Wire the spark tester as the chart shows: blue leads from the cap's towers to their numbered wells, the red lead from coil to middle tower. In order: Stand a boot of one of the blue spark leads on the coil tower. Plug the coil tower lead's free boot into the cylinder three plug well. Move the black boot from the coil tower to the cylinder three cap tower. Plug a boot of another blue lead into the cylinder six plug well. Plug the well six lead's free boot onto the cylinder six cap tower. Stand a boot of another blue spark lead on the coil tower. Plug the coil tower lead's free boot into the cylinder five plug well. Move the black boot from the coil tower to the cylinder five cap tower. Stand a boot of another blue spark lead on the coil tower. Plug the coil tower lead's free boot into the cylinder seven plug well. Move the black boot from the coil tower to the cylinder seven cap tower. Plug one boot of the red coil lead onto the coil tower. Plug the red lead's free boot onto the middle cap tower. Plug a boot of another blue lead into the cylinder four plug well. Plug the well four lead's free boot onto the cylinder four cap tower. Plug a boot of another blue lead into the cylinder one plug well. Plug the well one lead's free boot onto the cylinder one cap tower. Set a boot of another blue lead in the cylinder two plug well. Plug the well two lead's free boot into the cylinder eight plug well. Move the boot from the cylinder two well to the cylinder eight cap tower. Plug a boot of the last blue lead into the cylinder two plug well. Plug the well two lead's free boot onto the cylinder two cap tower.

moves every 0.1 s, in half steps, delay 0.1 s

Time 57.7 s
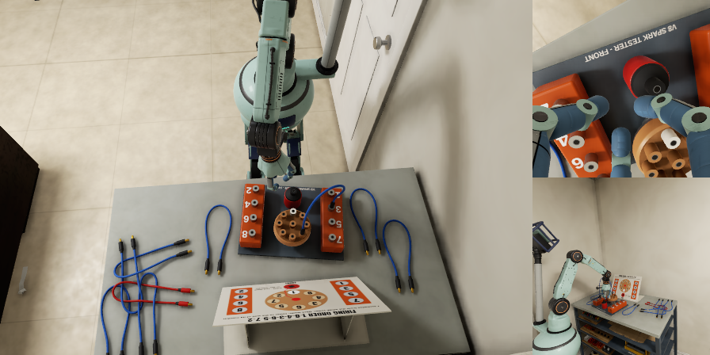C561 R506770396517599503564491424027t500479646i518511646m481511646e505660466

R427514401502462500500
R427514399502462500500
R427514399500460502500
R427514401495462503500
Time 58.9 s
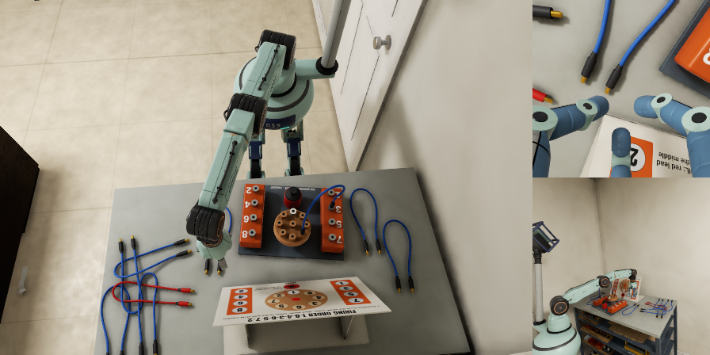C561 R464778340501600501600499493027t500479646i518511646m481511646e485721423

hold
hold
hold
hold
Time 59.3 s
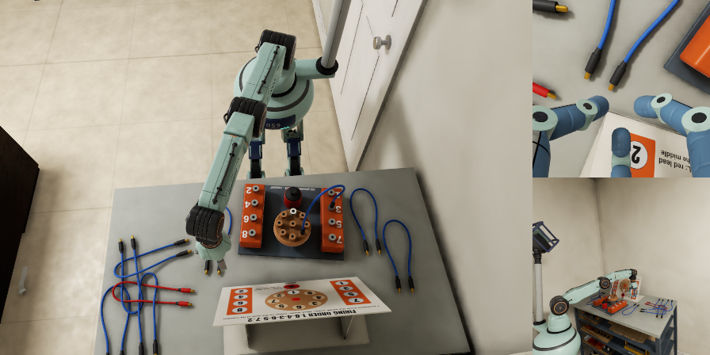C561 R463778339500600500600500494027t500479646i518511646m481511646e485722423

R501528504500498502500
R501556506500496502500
R501564508500496500500
R499566506500496500500
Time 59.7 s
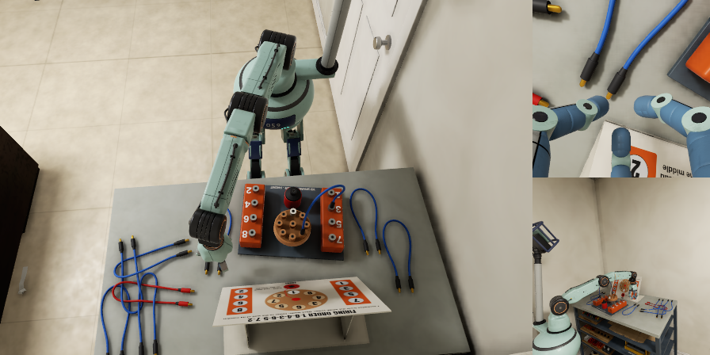C561 R464786340500600500600500495027t500479646i518511646m481511646e486718423

R497564504
R500562502
R500546500
R500530500
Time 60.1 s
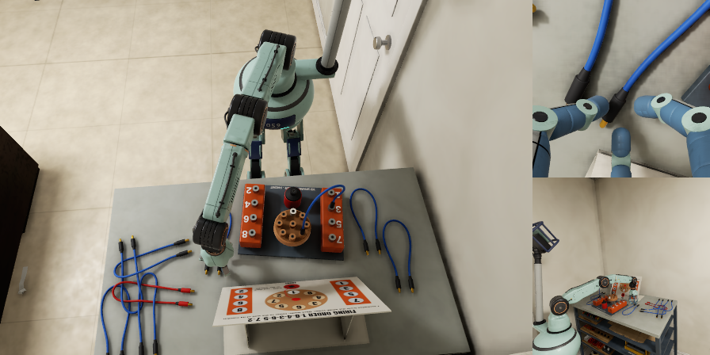C561 R463799341500600501600500497027t500479646i518511646m481511646e485720423

R500520500
R500516500
R500508500
hold
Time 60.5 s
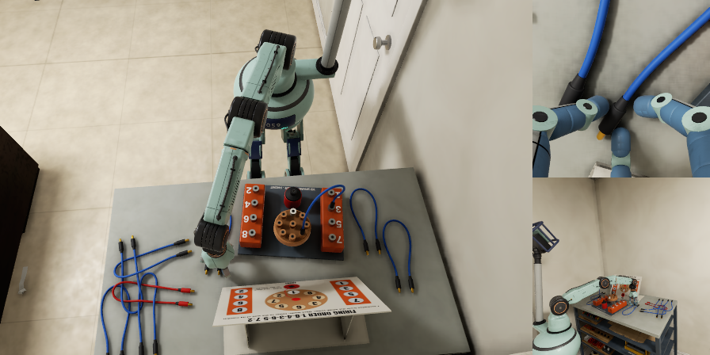C561 R463802341500600500600500497026t500479646i518511646m481510646e485722422

Ri501500501
hold
Rt500504501i497498501m504499501
Rt500504500
Rt500505500i496498500m504498500
Ri495497500m505497500
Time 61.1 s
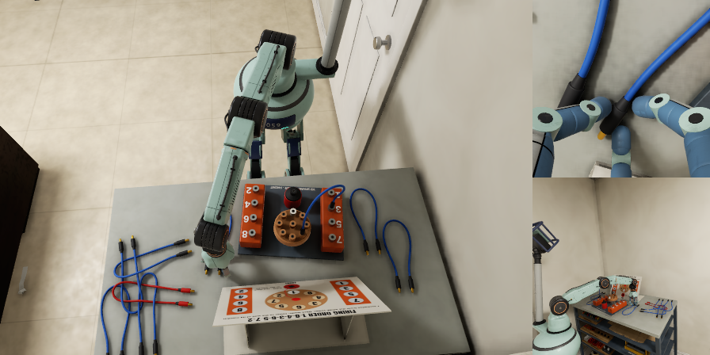C561 R463802341500600500600500497022t500482647i517510647m483510647e485722422

Rt500501500i495497500m501500500
Ri498499500
Rt500516492i483490489m519489489
Rt500530481i468481473m535480472
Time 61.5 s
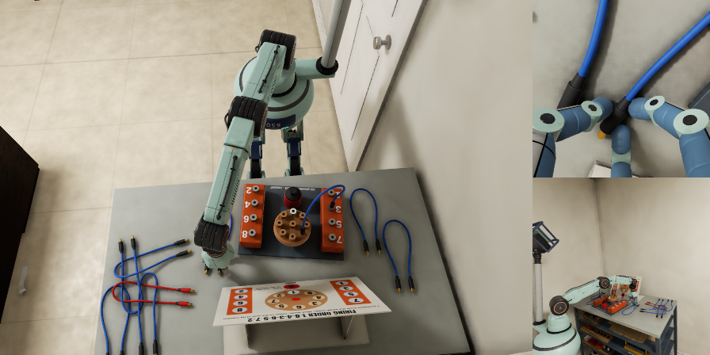C561 R463802341500600500600500497018t500483647i513508647m484509647e485722423

R500506500t500538471i460476456m541475457
R502492502500500498500t500536472i464476459m532477463
R499474504i464477460m529477465
R495452507498504498500t500533476i466477464m528478468
